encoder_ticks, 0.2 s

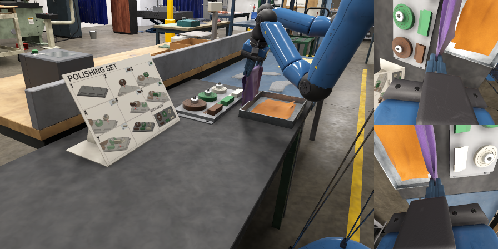R joints -25 54 47 0 -101 -102, 658 44 198, 0 0 -100, 80 59 0, 3. L joints 0 12 118 0 -111 -54, 533 211 199, 33 1 -94, -76 -59 -27, 4. Torso joints 767. Base. Camera -406 969 487, 81 -42 -41, -45 -89 2
1768,2661,2587,2048,895,889,3,2046,2182,3395,2045,788,1436,4,767,0,0,2048

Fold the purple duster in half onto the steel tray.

1762,2662,2586,2043,894,895,1,2055,2178,3399,2052,789,1430,0,767,6,-21,2029
